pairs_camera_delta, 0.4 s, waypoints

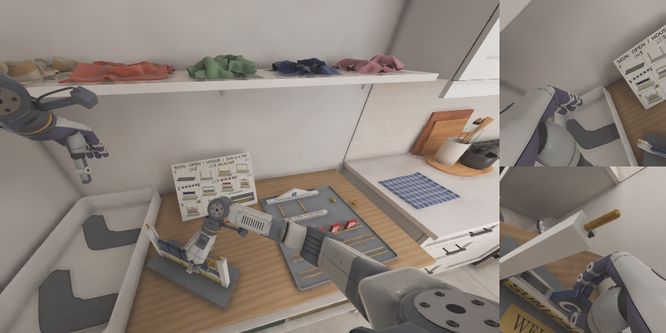R -179 337 593, -29 72 63, -38 52 -76, 24, tips 15 26 124, 24 65 125, 7 66 125, -10 42 58, -22 41 52. L -386 -5 414, 0 82 57, 37 53 -76, 96, tips 15 12 123, 21 -106 124, 4 -106 125, -13 -107 122, -28 -104 102. Base. Head -22 35. Camera 744, 0 -82 -57

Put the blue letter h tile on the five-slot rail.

R: position x=+2 y=-26 z=-17 rotation rx=-1.0 ry=+4.1 rz=+2.9 grip=+1 thumb thumb_x=+0 thumb_y=+1 thumb_z=+0 index index_x=+0 index_y=+1 index_z=+0 middle middle_x=+0 middle_y=+1 middle_z=+0 ring ring_x=+0 ring_y=-2 ring_z=+8 little little_x=+0 little_y=-1 little_z=+7 | L: position x=+0 y=+0 z=+0 | base forward=+0 left=+0 turn_left=+0.0
